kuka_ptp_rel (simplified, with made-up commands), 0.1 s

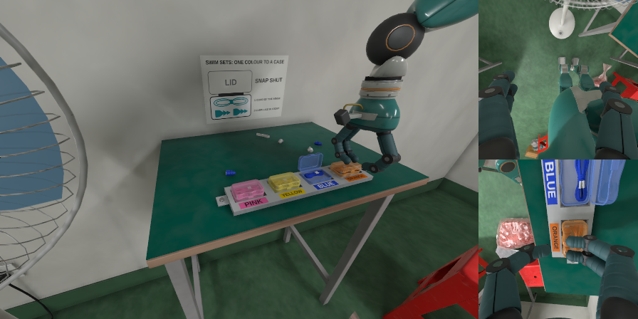R joints 88 118 -118 125 89 -52 47, 212 -479 35, -10 4 -99, 89 -45 -10, 21, tips 0 -19 129, 12 18 130, -12 18 130. L joints 152 79 -109 138 -49 76 -15, 259 169 317, 0 0 -100, 0 -100 0, 126, tips 0 75 145, 12 -74 147, -12 -74 147. Torso joints 472. Base. Head -45 31. Camera 171 -64 247, 61 -61 -51, -71 -71 0

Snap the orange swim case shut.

R: PTP_REL {A1 -0.16, A2 -0.05, A3 -0.12, A4 0.04, A5 -0.18, A6 0.25, A7 0.10}
R: GRIP(21.0)
